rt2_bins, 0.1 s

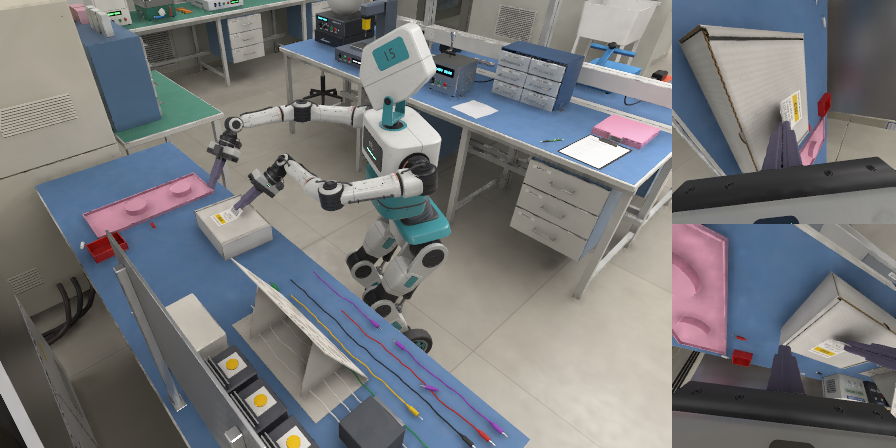R 748 -197 942, 49 45 -74, -68 74 0, 0. L 661 -80 898, 80 6 -59, 57 21 79, 0. Base. Camera 669 1355 1909, -21 -75 -62, -96 27 0

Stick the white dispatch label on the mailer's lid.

0 128 128 128 128 128 128 255 128 128 129 128 128 128 223 128 128 128
